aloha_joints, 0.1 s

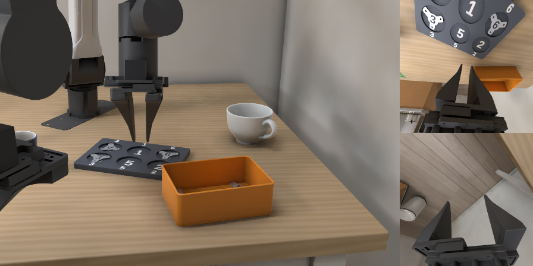R joints 0 24 74 81 89 1, 398 -297 127, 2 1 -100, 1 100 1, 75. L joints 35 10 104 52 84 -25, 334 105 72, 13 -23 -96, 88 48 1, 18. Camera 742 -515 363, -41 84 -36, 89 45 2
[0.617, 0.176, 1.816, 0.900, 1.458, -0.443, 0.25, 0.003, 0.418, 1.290, 1.417, 1.562, 0.013, 1.00]

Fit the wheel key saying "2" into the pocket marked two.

[0.608, 0.252, 1.708, 0.942, 1.492, -0.316, 0.25, 0.003, 0.418, 1.290, 1.417, 1.562, 0.013, 1.00]
